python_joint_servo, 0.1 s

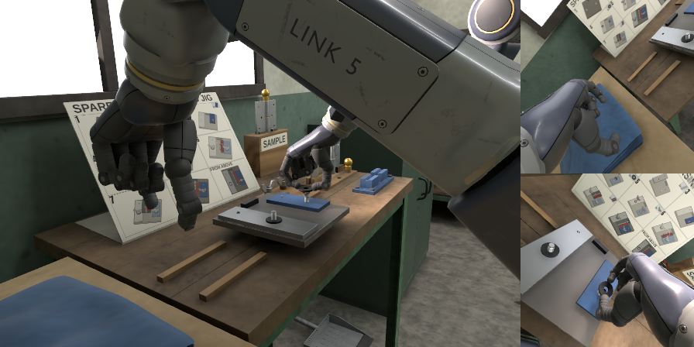R joints 35 26 -77 116 -2 -96 49, 425 -73 71, 0 0 -100, 100 -6 0, 14, tips 18 26 107, 17 65 108, 6 45 62, -10 42 56, -22 41 51. L joints 76 52 -56 103 67 -91 -20, 452 343 172, 0 0 -100, -88 47 0, 41, tips 15 -9 117, 15 -85 118, 6 -44 74, -10 -40 66, -21 -39 59. Torso joints 592. Base. Camera 235 624 296, 37 -89 -25, -93 -38 -4
right.servo_j([0.606, 0.450, -1.340, 2.016, -0.038, -1.678, 0.860])
right.gripper.move(0.014)
right.move_thumb(0.018, 0.026, 0.107)
right.move_index(0.017, 0.065, 0.108)
right.move_middle(0.006, 0.045, 0.062)
right.move_ring(-0.010, 0.042, 0.056)
right.move_little(-0.022, 0.041, 0.051)
left.servo_j([1.326, 0.904, -0.969, 1.802, 1.173, -1.582, -0.357])
left.gripper.move(0.041)
left.move_thumb(0.015, -0.009, 0.117)
left.move_index(0.015, -0.085, 0.118)
left.move_middle(0.006, -0.044, 0.074)
left.move_ring(-0.010, -0.040, 0.066)
left.move_little(-0.021, -0.039, 0.059)
torso.move(0.592)
base.move(0.000, 0.000, 0.000)

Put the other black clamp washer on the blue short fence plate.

right.servo_j([0.622, 0.437, -1.352, 2.013, -0.045, -1.664, 0.854])
right.gripper.move(0.000)
right.move_thumb(0.017, 0.032, 0.104)
right.move_index(0.019, 0.057, 0.104)
right.move_ring(-0.010, 0.042, 0.057)
right.move_little(-0.021, 0.040, 0.052)
left.move_index(0.015, -0.084, 0.118)
left.move_little(-0.022, -0.039, 0.059)
